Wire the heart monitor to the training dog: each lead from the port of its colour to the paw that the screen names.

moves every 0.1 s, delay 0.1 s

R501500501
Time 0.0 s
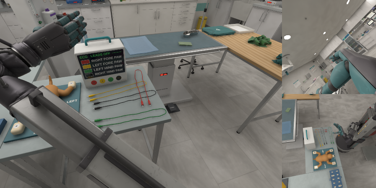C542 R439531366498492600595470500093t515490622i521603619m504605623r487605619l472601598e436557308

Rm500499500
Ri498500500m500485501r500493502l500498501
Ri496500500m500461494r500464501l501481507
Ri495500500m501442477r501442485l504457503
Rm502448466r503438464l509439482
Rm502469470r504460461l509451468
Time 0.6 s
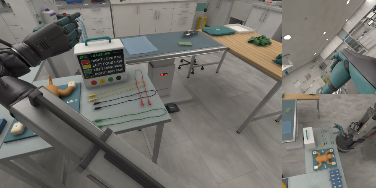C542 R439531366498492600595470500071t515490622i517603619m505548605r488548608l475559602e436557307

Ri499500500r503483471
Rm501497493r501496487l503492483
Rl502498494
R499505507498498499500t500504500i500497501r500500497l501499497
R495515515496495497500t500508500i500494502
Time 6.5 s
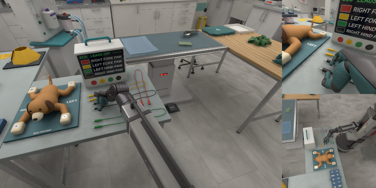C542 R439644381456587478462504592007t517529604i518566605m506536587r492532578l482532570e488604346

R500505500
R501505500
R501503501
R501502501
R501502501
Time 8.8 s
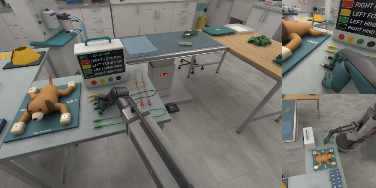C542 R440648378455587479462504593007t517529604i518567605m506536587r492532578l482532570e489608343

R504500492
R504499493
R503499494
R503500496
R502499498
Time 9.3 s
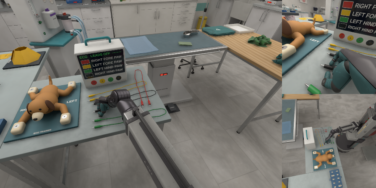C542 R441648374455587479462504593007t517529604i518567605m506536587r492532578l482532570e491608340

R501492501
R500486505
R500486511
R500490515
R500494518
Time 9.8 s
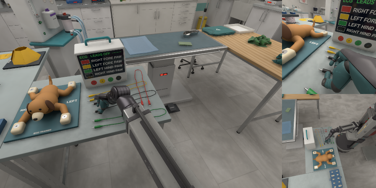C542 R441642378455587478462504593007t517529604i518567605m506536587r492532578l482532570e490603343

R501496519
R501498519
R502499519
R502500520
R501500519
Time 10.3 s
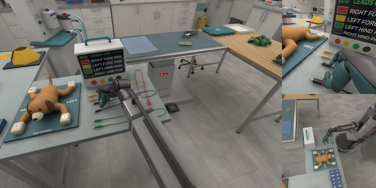C542 R442641386455587478462504593007t517529604i518567605m506536587r492532578l482532570e490602351

R501500512
hold
hold
hold
R495503501
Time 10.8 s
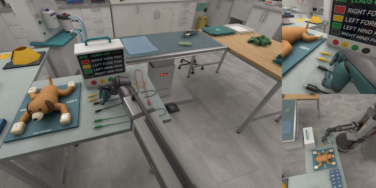C542 R442641390455587478462504593007t517529604i518567605m506536587r492532578l482532570e490602355

R490506501
R488507500
R488506499
R491506498
R494506498
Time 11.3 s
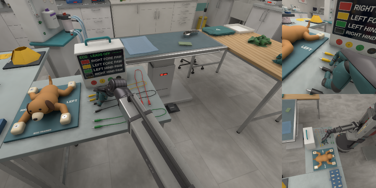C542 R436645390455587478462504593007t517529604i518567605m506536587r492532578l482532570e485604355

R497506499
R499506500
R501505501
R501504501
hold
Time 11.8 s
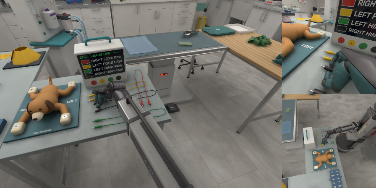C542 R435648389455587478462504593007t517529604i518567605m506536587r492532578l482532570e484607355

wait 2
Rt500504500i500497500
Rt500505500i501495499
hold
Ri501495499
Ri500495499
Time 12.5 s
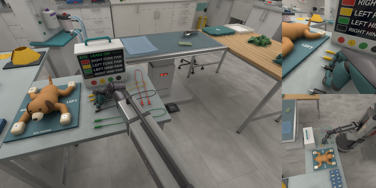C542 R435648389455587478462504593001t517534604i518563605m506536587r492532578l482532570e484607355

Rt500501500
Rt500502500i500495499
R501502500t500500499i500499499m500500499
R501504500t501503497i501496498m500499497r500499497l501500498
R501505501t501506496i501495497m500498496r500499496l501499496
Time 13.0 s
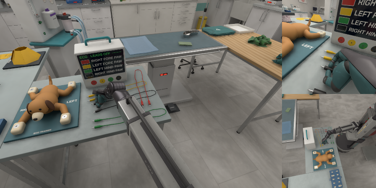C542 R435648389455587479462504593000t517534604i519558603m506536587r492532578l482532570e484608355

R501505501t501508496i502493496m500498496r500499496l502499496
Rt500508497i502492496m500498496r500499496l502499496
R500504501t500509496i502491495m500498496r500499496l502500496
Ri500491495m500499496r500499496l501499496
Rm500499496r500499496l501499496
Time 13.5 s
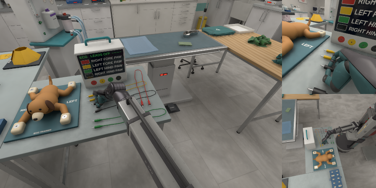C542 R435649390455587479462503593000t519536603i523557603m506533581r492530573l484531564e484608355

Rm500499496r500499496l500499496
R500505501m500499496r500499496
R500505501500501500500m500499496r500499496l500501498
Rt499508495m500499496r500499496
hold
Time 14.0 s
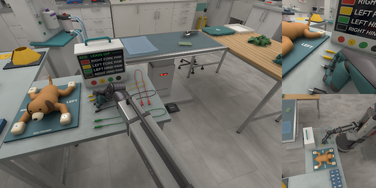C542 R435649390455587479463503593000t519537603i519557602m507531573r492528567l483530558e484608355

Rm500500497r500500497l500501499
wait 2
R500499501m500501498r500501497
R500493501
R501484501500501500500
R503476501500503500500
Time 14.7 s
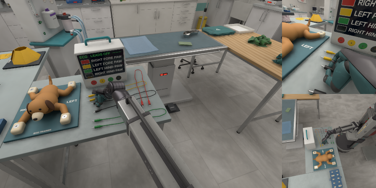C542 R435646389455587479463504593000t518537604i519557603m507532570r492529564l483531556e484605354

R506473504500509501500
R510474508499515501500
R515480512499518500500
R518487515500519500500
R518493515500519500500
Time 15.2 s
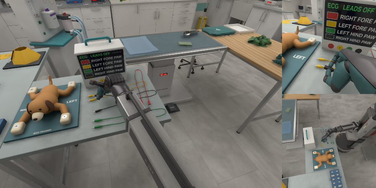C542 R439635393452587489485504599000t518537604i519557603m507532570r492529564l483531556e484597352

R518496515500519500500
R517498515500518500500
R517498515500518500500
R517499514500519499500t499508495i502490495
R516500513500519499500
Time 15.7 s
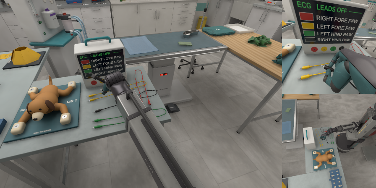C542 R448633402450587506519504598000t518537604i519557603m507532570r492529564l483531556e485595351

R515501513500518500500
R515501514500518500500
R516501514500519500500
R515501514499519500500
R515501515499518499500
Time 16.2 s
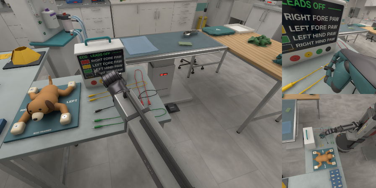C542 R456633409455587522551505586000t516537605i520557603m507532570r492529564l483531556e482595352

R515502516500518499500
R515503516500519500500
R514503517500519500500t501509493i501491495
R512504520499519499500
R510506521499518499500
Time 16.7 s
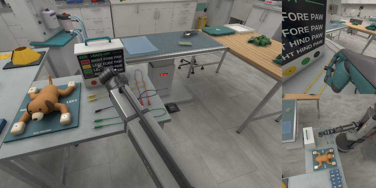C542 R465634419466587536579505561000t516537605i519557603m507532570r492529564l483531556e475595361

R505509523500518500500
R501512524500518500500
R497513523500514500500
R495511520500510500500
R497507511
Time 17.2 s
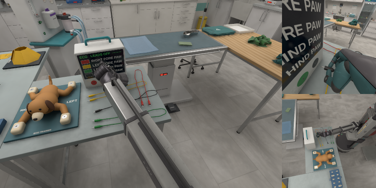C542 R465640431478587544593505538000t516537605i519557603m507532570r492529564l483531556e466600375

R499502504
hold
hold
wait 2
R501499501500502500500
R501498503499506500500
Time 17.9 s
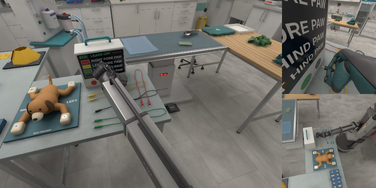C542 R464641432478587544593505537000t516537605i519557603m507532570r492529564l483531556e465600376

R501497504499508500500
R500498505499507499500
R499499505499505499500
R500500504500502500500
R500500503
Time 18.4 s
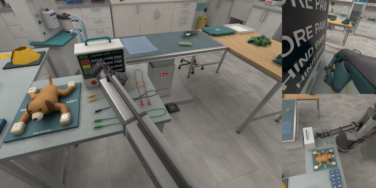C542 R464640434484588545596504526000t516537605i519557603m507532570r492529564l483531556e461599381

hold
R500499502
R500499503
hold
R501500503
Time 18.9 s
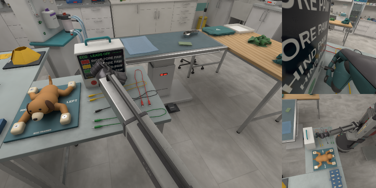C542 R464640435484588545596504526000t516537605i519557603m507532570r492529564l483531556e460599382

R501500500
R501501500
hold
R501500501
hold
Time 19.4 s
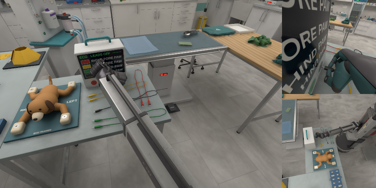C542 R464640435484588545596504526000t516537605i519557603m507532570r492529564l483531556e460599382

hold
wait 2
R501500502
hold
R500501503
hold
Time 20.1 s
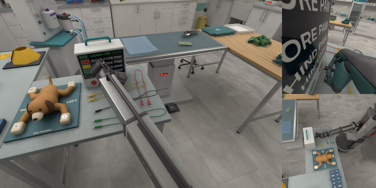C542 R464640435484588545596504526000t516537605i519557603m507532570r492529564l483531556e460599382

R500500502
R501500502
R501500503
hold
R500500503
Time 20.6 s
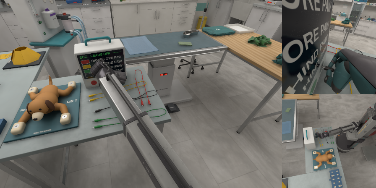C542 R464640436484588545596504526000t515537605i519557603m507532570r492529564l483531556e460599383

hold
hold
hold
R500501502t503512491i502489494m500500501r499500499l501500501
Rt504519484i504483487m500500502r499500500l501500502
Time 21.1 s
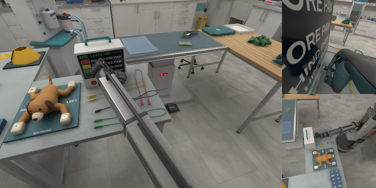C542 R463640436484588545596504526000t515537605i519557603m507532570r492529564l483531556e460599383

R500500503t505524479i505479482
Rm500501500r500500499l501500501
R501500503t505526478i505478482m500500499
R501500503i505478481
R501500504
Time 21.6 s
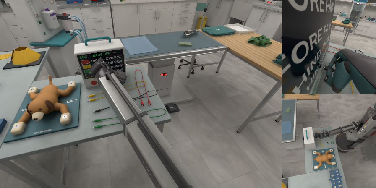C542 R463640437484588545596504526000t515538605i519556603m507532570r492529565l483531557e460599384

R500501505
R499501507
R498500510
R498500511
R498500511
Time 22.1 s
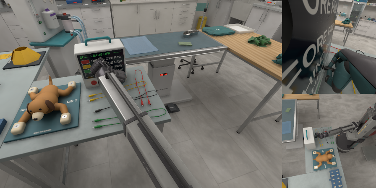C542 R462639439484588545596504526000t514538605i519557604m507532570r492529565l483531557e459599385

R498500511t508524479i506477479
R499501509
R501501503
R502501497
R502501496
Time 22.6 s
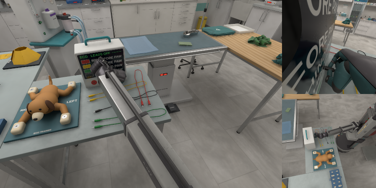C542 R462639440484587546596504526000t514538605i519557604m507532570r492529565l483531557e458599387

hold
hold
R501499500500500500500
hold
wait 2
R501500500
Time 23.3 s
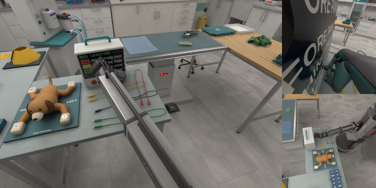C542 R462640439484588545596504527000t515538605i519556604m507532570r492529565l483531557e459599386

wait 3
Rt504519487i504483487
Rt501506497i501494497r500500499l501500500
Rt500499500i500501500r501500500l501500500
R501500500r499500500l500500501
Rt501499499i500501500r499500500l500500501
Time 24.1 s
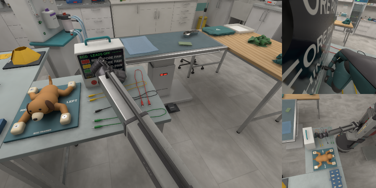C542 R462639439484588545596504526000t515536605i519558604m507532570r493529565l483531557e459599386

Ri500501500
Rt500496501i499503501
Rt500493500i498507501m500501506r500500503l500500502
Rt501491499i498510501m500501510r500501506l500500508
Rt502496499i499507501m500502511l500500506
Ri500502500m500501505l500501508
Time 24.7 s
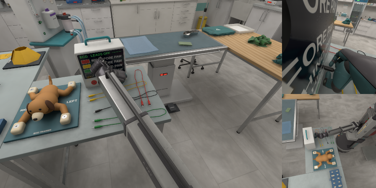C542 R462640439484588545596504526007t516528605i518567605m507533577r492529569l482531561e459599386

Ri500499500m500501503r500501503
R501498500m500501503r500501503
R503493496r499501503
R504486491m500501503r499501503l500501502
R505480487499496501500m499501503l500501502
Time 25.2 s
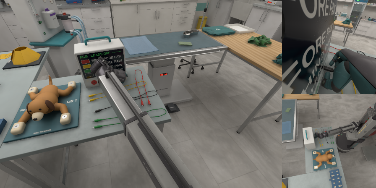C542 R463638438484588545596504526007t517528605i518567605m507534583r492531575l482532567e460596384

R504477485499492501500m499501503r500500502l500501502
R502479484500487500500m500501502
R497484483501483500500m500501502r500500501l500500501
R494489483501481500500m500501501l500500501
R492493484500481501500
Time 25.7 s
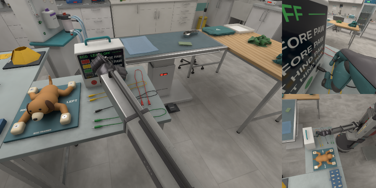C542 R462627429474588541588505546008t517529605i518567605m506536586r491531578l482532569e467589372

R491496485500481501500l501500501
R491498485500481500500
R490500486500481500500
R490500487500482501500l500500501
R491500488501482501500
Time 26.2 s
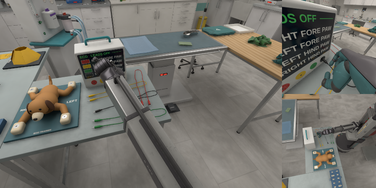C542 R456626421461588529567505574008t517529605i518567605m506536587r491531578l482532570e474588363

R491501488501481501500
R490502488500481501500
R490502489500481501500
R490502489500481501500
R491502489500482500500
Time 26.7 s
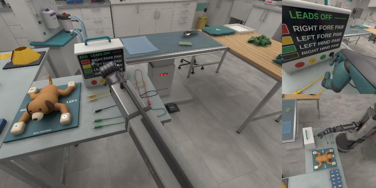C542 R450627413453587515538505592008t517529605i518567605m506536587r491531578l482532570e480590359

R490502489500481500500
R490503489500481501500
R490504488500481501500
R489504488500482501500
R489505489500482501500
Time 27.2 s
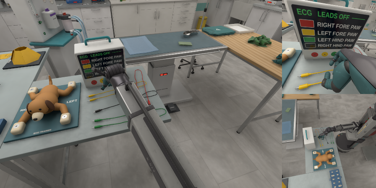C542 R444629406450587498505505600008t517529605i518567605m506536587r491531578l482532570e484591359

R489507489500481500500
R489509489500481500500
R488511490500481501500
R488515492500481501500
R489518494500483500500
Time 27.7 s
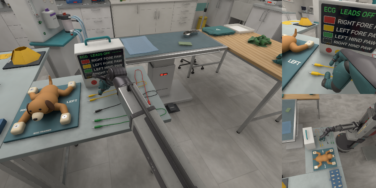C542 R438633400453587483474504596008t517529605i518567605m506536587r491531578l482532570e485595361

R491519495500486500500
R493517496500490500500
R496510499
hold
hold
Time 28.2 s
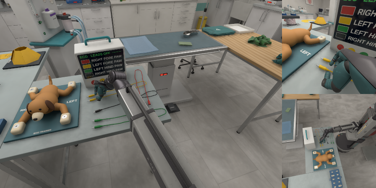C542 R434641397458587474453504588008t517529605i518567605m506536587r491531578l482532570e483602366

R501500500
R496503501501500501500
R491507502502500502500
R488508501502501502500
R488507499502501501500
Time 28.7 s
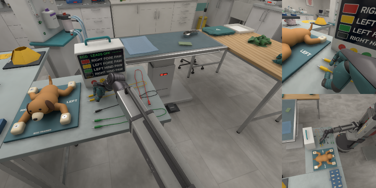C542 R430644397456586476454501589008t517529605i518567605m506536587r491531578l482532570e481604365

R491506498
R494507498501500500500
R497507499
R500506500
R501505500
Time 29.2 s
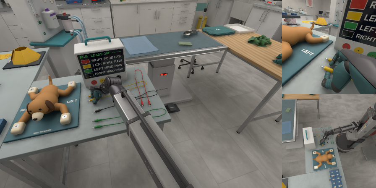C542 R427647396456587477454500589008t517529605i518567605m506536587r491531578l482532570e478607364

R501503501
hold
R501501501
Rt500501499
hold
Rt500502500i500498500
R501502500t500504500i500495499
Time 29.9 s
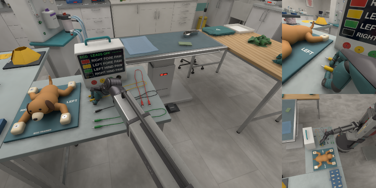C542 R427648396456587477454499589007t517530604i518566605m506536587r491531578l482532570e478608364

R501503500t500504500
Ri501496500
R500503501i501496500
R500504501t500502501i501496500
R500505501t499502501i500496500
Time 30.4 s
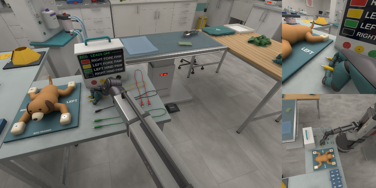C542 R427649396456587477454500589000t518534603i519559604m506536587r491531578l482532570e478609364

R500506501t499503501i499500500
Rt499502499i500497498m500500499r500500499l501500500
Rt499506498i501493496m500498496r500499496l501499497
R501506501t500509497i502490495m500498496l502499496
R501506501m500498496r500499496
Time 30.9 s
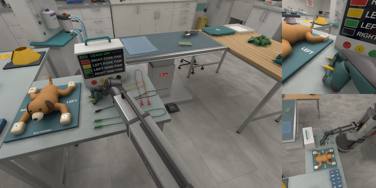C542 R427649397456587478454499589000t519536602i519558603m506535584r491531577l482532569e478609364

Rt499508497m500498496r500499496l502500496
Rm500499496r500499496l501499496
R500507500m500499496r500499496l501499496
Rm500499496r500499496l501499496
Rm500499496r500499496l501500497
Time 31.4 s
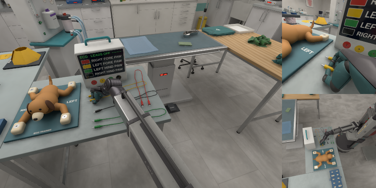C542 R427649397456587478454499589000t520537603i519558603m506533578r492530572l483530562e478609364

Rm501499496r500499496l501500497
Rm501499496r500499496
R500506501
R500502501m500500497r500500496l500501499
R500496501
R500489501500503501500
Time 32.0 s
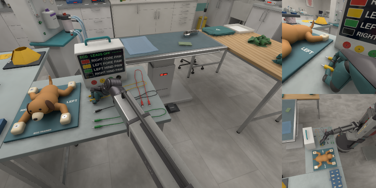C542 R427648397456587477454500589000t519537604i519558603m507532572r492528566l483531557e478608364

R501483500500506501500t500506496m500501498r500500497
R503481501500511501500t500503497i501494497l500501500
R504484503499515500500t500502498i501495498
R505487505499517500500m500500501r500501498l500500501
R507490507499518500500t500503498i501494497
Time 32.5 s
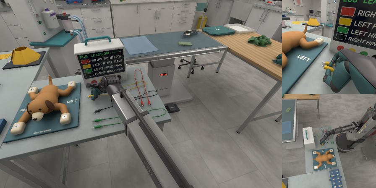C542 R428640398452586487474500596000t519537604i519558604m507533570r492529564l483531556e477602358

R508493508499518500500t500504497i501493496
R508494508500518500500t500503497i501494496
R508496508500518500500t500504497m500500499
R508497508499518500500t500505497i501493496
R508498509499518500500t500504497l501500500
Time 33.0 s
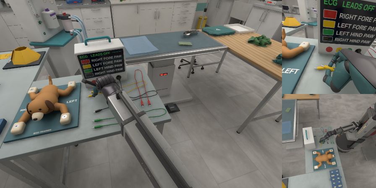C542 R432637402449586501503501600000t519537604i520558604m507533570r492529564l483531557e474600354

R507498509499518500500i500495497
R507499508499518500500
R507499508500518500500i501494497
R508500508500518500500t500503498i501495498l501500501
R507500508499518500500t500504497i501494497
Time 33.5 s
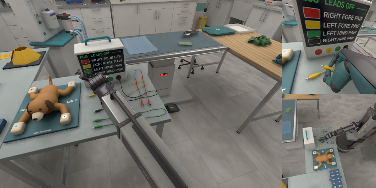C542 R435636407452586516536502593000t519537604i519558604m507533570r492529564l483531556e469598353

R507500508499518500500i501493496
R507500509499517500500i501494496
R506500510499517500500t500503498i501495497
R506500510499518500500m500500501
R505501510499518500500
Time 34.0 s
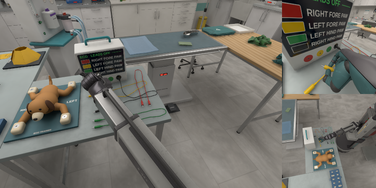C542 R439637412460586531566504575000t519536604i519558604m507533570r492529564l483531557e459598356

R504502511499518500500
R503504512499518500500
R502504513499518500500
R500505513499517500500
R498507513499516500500
